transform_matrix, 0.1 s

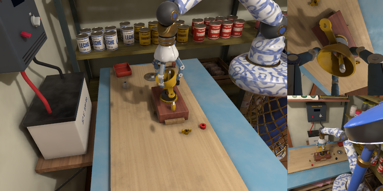R 606 164 166, 0 0 -100, -50 87 0, 76, tips 0 -46 146, 40 23 146, -40 23 146. Base. Camera 771 828 593, -9 -80 -60, -99 14 -5
matrix: -0.867 -0.499 -0.002 0.606 -0.499 0.867 -0.003 0.164 0.003 -0.001 -1.000 0.166; gripper: 0.076; thumb: 0.000 -0.046 0.146; index: 0.040 0.023 0.146; middle: -0.040 0.023 0.146
base: 0.000 0.000 0.000

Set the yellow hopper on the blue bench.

matrix: -0.859 -0.494 0.134 0.601 -0.499 0.867 0.000 0.164 -0.116 -0.067 -0.991 0.183; gripper: 0.061; thumb: 0.000 -0.024 0.141; index: 0.010 0.006 0.136; middle: -0.011 0.008 0.137
